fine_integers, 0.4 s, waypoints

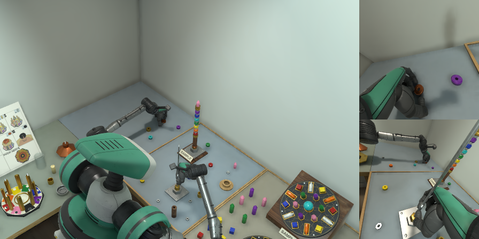R 461 10 843, -23 22 -95, 65 76 2, 0, tips 18 35 106, 19 54 108, 7 45 62, -10 43 56, -22 41 51. L 749 438 757, 8 -17 -98, -87 -50 1, 24, tips 17 -20 106, 16 -73 108, 6 -44 75, -10 -40 66, -22 -39 60. Base. Camera -414 -885 2257, 54 55 -64, 74 -68 4
46129,1036,84272,-9787,-26642,-1832,0,1780,3516,10633,1933,5385,10820,661,4491,6224,-1025,4340,5558,-2188,4143,5089,74888,43831,75663,26197,-15107,2418,2351,1665,-1998,10645,1647,-7327,10755,600,-4371,7468,-971,-3985,6624,-2150,-3885,5950,0,0,0

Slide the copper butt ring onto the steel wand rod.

46144,1049,83597,-9791,-26642,-1828,2,1846,3981,10418,1984,4941,10577,662,4493,6216,-1040,4372,5532,-2117,4067,5156,74917,43849,75663,26197,-15105,2423,1729,1664,-2213,10609,1731,-6545,10757,601,-4373,7479,-976,-3984,6631,-2130,-3888,5960,-22,-2,0
